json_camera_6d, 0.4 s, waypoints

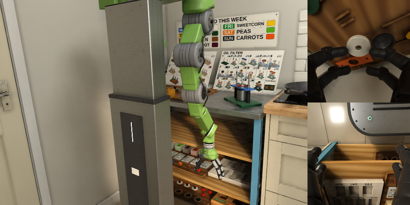R 305 385 1364, 6 97 25, -77 -12 62, 126, tips 18 -74 147, 18 74 147, -18 74 147, -18 -74 147. L 20 -187 1806, -6 83 55, -94 13 -30, 31, tips 18 23 130, 18 -24 130, -18 -21 130, -18 21 129. Base. Camera 1247, -6 -97 -25
{"right": {"position": [0.305, 0.385, 1.364], "rotation": [-0.630, 0.229, -0.742, -0.774, -0.115, 0.622], "gripper": 0.126, "thumb": [0.018, -0.074, 0.147], "index": [0.018, 0.074, 0.147], "middle": [-0.018, 0.074, 0.147], "ring": [-0.018, -0.074, 0.147]}, "left": {"position": [0.020, -0.187, 1.806], "rotation": [0.325, 0.539, -0.777, -0.944, 0.130, -0.304], "gripper": 0.031, "thumb": [0.018, 0.023, 0.130], "index": [0.018, -0.024, 0.130], "middle": [-0.018, -0.021, 0.130], "ring": [-0.018, 0.021, 0.129]}, "base": [0.000, 0.000, 0.000]}

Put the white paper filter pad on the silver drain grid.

{"right": {"position": [0.305, 0.385, 1.364], "rotation": [-0.630, 0.230, -0.742, -0.775, -0.117, 0.622], "gripper": 0.126, "thumb": [0.018, -0.074, 0.147], "index": [0.018, 0.074, 0.147], "middle": [-0.018, 0.074, 0.147], "ring": [-0.018, -0.074, 0.147]}, "left": {"position": [0.155, -0.201, 1.708], "rotation": [0.311, 0.536, -0.785, -0.949, 0.132, -0.285], "gripper": 0.017, "thumb": [0.018, 0.022, 0.130], "index": [0.018, -0.021, 0.129], "middle": [-0.018, -0.021, 0.130], "ring": [-0.018, 0.021, 0.130]}, "base": [0.000, 0.000, 0.000]}
